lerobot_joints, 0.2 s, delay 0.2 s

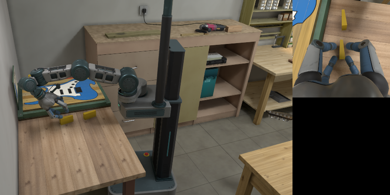R joints -65 63 68 41 -37 110 -27, 510 152 904, -56 -23 -80, 26 87 -42, 44, tips 0 -32 157, 32 0 157, 0 32 157, -32 0 157. Torso joints 591. Base. Camera 283 1530 1770, -16 -86 -49, -99 16 6
{"j1.pos": -64.5, "j2.pos": 62.7, "j3.pos": 68.3, "j4.pos": 40.6, "j5.pos": -36.8, "j6.pos": 110.3, "j7.pos": -26.5, "grip.pos": 28, "thumb_x.pos": 0.0, "thumb_y.pos": -31.9, "thumb_z.pos": 157.2, "index_x.pos": 32.0, "index_y.pos": 0.0, "index_z.pos": 157.3, "middle_x.pos": 0.0, "middle_y.pos": 31.6, "middle_z.pos": 157.4, "ring_x.pos": -31.9, "ring_y.pos": 0.0, "ring_z.pos": 157.2, "t1.pos": 591.5, "forward.pos": 0.0, "left.pos": 0.0, "turn_left.pos": 0.0}

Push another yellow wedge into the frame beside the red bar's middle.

{"j1.pos": -64.1, "j2.pos": 62.4, "j3.pos": 69.6, "j4.pos": 40.3, "j5.pos": -38.4, "j6.pos": 109.6, "j7.pos": -24.9, "grip.pos": 28, "thumb_x.pos": 0.0, "thumb_y.pos": -31.6, "thumb_z.pos": 157.3, "index_x.pos": 31.7, "index_y.pos": 0.0, "index_z.pos": 157.5, "middle_x.pos": 0.0, "middle_y.pos": 31.6, "middle_z.pos": 157.2, "ring_x.pos": -32.3, "ring_y.pos": 0.0, "ring_z.pos": 157.3, "t1.pos": 590.6, "forward.pos": 0.1, "left.pos": 0.0, "turn_left.pos": 0.0}
